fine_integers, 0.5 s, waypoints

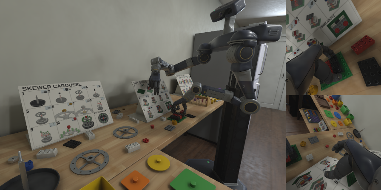R 503 40 197, -1 0 -100, 17 99 0, 71, tips 15 4 124, 23 89 125, 6 90 125, -10 40 66, -22 39 60. L 326 20 31, -1 0 -100, -74 67 1, 57, tips 17 -11 124, 24 -83 125, 6 -83 125, -10 -43 56, -22 -42 51. Base. Camera 634 961 373, -4 -98 -21, -100 3 2
50265,3983,19653,-2657,-31243,7,7056,1469,388,12441,2336,8907,12537,612,8981,12549,-1023,4020,6575,-2162,3929,5954,32571,1986,3116,12644,-28644,-66,5747,1658,-1073,12443,2357,-8334,12542,585,-8307,12515,-985,-4331,5552,-2182,-4151,5098,0,0,0

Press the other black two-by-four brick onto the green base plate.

50298,4053,19694,-2656,-31257,-34,7064,1475,404,12444,2426,8861,12532,607,8961,12548,-1027,4012,6564,-2137,3931,5968,32548,1989,2102,12567,-28668,-38,4260,1822,-4520,11729,2276,-6566,12328,605,-6573,12116,-997,-4359,5531,-2113,-4068,5175,30,-47,6
